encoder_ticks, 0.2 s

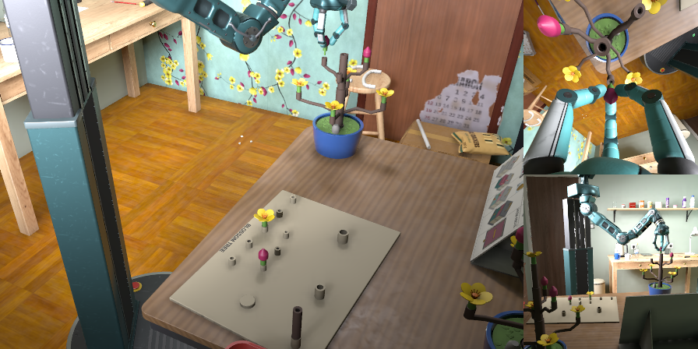R joints -34 46 91 -22 -101 -156, 542 267 319, 0 0 -100, -100 1 0, 16, tips 0 -16 152, 14 8 152, -14 8 152. Torso joints 725. Base. Camera 248 -1156 824, 7 83 -55, 100 -8 0
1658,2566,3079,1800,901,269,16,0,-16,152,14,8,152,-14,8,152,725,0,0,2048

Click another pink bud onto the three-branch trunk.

1658,2559,3077,1800,909,272,1,0,-2,144,-5,-3,140,3,-4,142,725,0,0,2048
